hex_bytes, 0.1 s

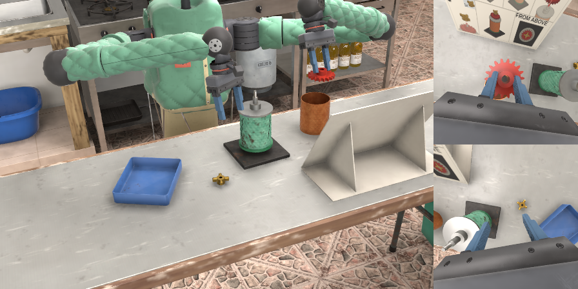R 7 700 1369, 15 98 -15, -69 -1 -72, 70. L 313 671 1591, 14 90 -40, -94 0 -34, 33. Camera 919, -3 51 86, 100 5 0

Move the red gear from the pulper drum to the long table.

80271E7458008698145CB7B96E887F82A7FF79FFF3
